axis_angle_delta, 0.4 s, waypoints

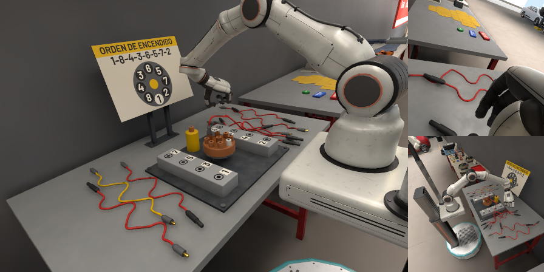R 722 -290 937, 18 -22 -96, -51 -85 10, 15, tips 24 41 154, 25 93 156, 9 62 105, -14 57 94, -30 56 85. Base. Camera -5 645 1328, 61 -67 -43, -76 -64 -7

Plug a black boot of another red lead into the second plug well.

position: 1.1 -3.6 -7.2; rotation: 0.10 -0.82 -0.56 10.5; gripper: 1.5; index: 0.0 0.0 0.0; middle: 0.0 0.0 0.0; ring: 0.0 0.0 0.0; little: 0.1 -0.1 -0.1
